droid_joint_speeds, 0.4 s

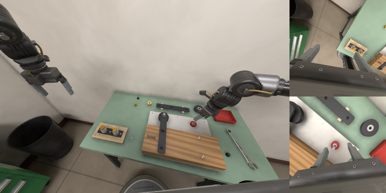R joints 106 64 -115 124 -65 -5 112, 449 -366 952, 18 14 -97, 59 -81 0, 62. L joints -41 139 45 101 -74 33 141, 503 383 1145, 0 0 -100, 0 -100 0, 110. Torso joints 756. Base. Camera 130 -6 1455, 71 -5 -70, -7 -100 0

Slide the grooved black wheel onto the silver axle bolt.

[-0.01, -0.39, -0.11, -1.20, -0.22, 0.50, -0.70, 0.23, 0.01, -0.01, 0.00, 0.01, 0.00, 0.00, 0.00, 0.00, -0.001, 0.000, 0.000, 0.000]
